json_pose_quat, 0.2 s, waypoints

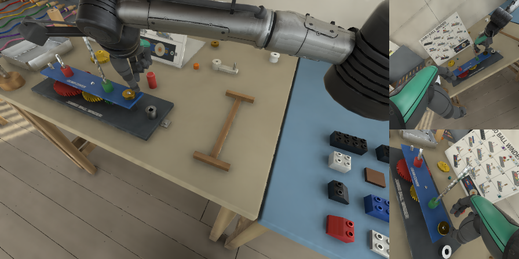R 574 147 74, 0 -1 -100, 98 22 0, 29, tips 8 29 122, 24 74 125, 6 73 125, -10 40 66, -21 39 60. L 422 443 304, -5 -8 -100, -90 44 1, 70, tips 15 -4 124, 24 -89 125, 6 -89 125, -10 -40 66, -22 -39 59. Base. Head 0 34. Camera 220 -1 354, 61 0 -79, 0 -100 0
{"right": {"position": [0.574, 0.147, 0.074], "rotation": [0.004, 0.625, 0.781, -0.001], "gripper": 0.029, "thumb": [0.008, 0.029, 0.122], "index": [0.024, 0.074, 0.125], "middle": [0.006, 0.073, 0.125], "ring": [-0.010, 0.040, 0.066], "little": [-0.021, 0.039, 0.060]}, "left": {"position": [0.422, 0.443, 0.304], "rotation": [0.045, 0.530, -0.846, 0.021], "gripper": 0.070, "thumb": [0.015, -0.004, 0.124], "index": [0.024, -0.089, 0.125], "middle": [0.006, -0.089, 0.125], "ring": [-0.010, -0.040, 0.066], "little": [-0.022, -0.039, 0.059]}, "base": [0.000, 0.000, 0.000], "head": [0.001, 0.601]}

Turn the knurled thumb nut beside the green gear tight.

{"right": {"position": [0.552, 0.155, 0.072], "rotation": [0.002, 0.558, 0.830, -0.001], "gripper": 0.044, "thumb": [0.019, 0.013, 0.125], "index": [0.024, 0.073, 0.125], "middle": [0.007, 0.073, 0.125]}, "left": {"position": [0.421, 0.443, 0.304], "rotation": [0.042, 0.530, -0.846, 0.023], "gripper": 0.071, "middle": [0.006, -0.090, 0.125], "little": [-0.021, -0.040, 0.059]}, "base": [0.000, 0.000, 0.001]}
